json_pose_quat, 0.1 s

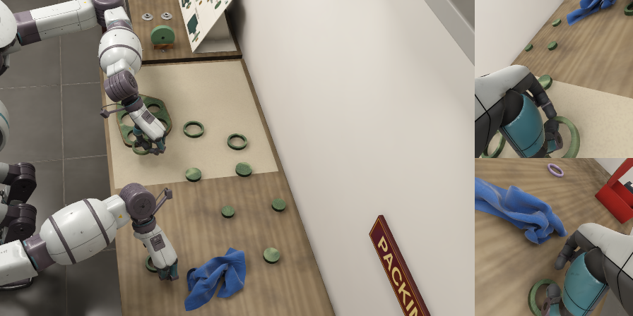R 610 -643 25, -4 11 -99, 36 -93 -12, 16, tips 24 32 133, 26 84 135, 8 54 93. L 641 -212 52, 0 0 -100, -78 62 0, 0, tips 24 -44 133, 28 -67 136, 9 -54 81. Base. Camera 490 -1455 1456, 23 62 -75, 97 -24 10
{"right": {"position": [0.610, -0.643, 0.025], "rotation": [0.059, -0.981, -0.182, 0.012], "gripper": 0.016, "thumb": [0.024, 0.032, 0.133], "index": [0.026, 0.084, 0.135], "middle": [0.008, 0.054, 0.093]}, "left": {"position": [0.641, -0.212, 0.052], "rotation": [0.003, -0.436, 0.900, 0.001], "gripper": 0.000, "thumb": [0.024, -0.044, 0.133], "index": [0.028, -0.067, 0.136], "middle": [0.009, -0.054, 0.081]}, "base": [0.000, 0.000, 0.000]}

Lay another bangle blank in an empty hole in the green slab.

{"right": {"position": [0.610, -0.643, 0.026], "rotation": [0.058, -0.981, -0.184, 0.012]}, "left": {"position": [0.641, -0.157, 0.056], "rotation": [0.003, -0.456, 0.890, 0.001], "thumb": [0.026, -0.059, 0.125], "index": [0.031, -0.053, 0.127], "middle": [0.009, -0.055, 0.080]}}
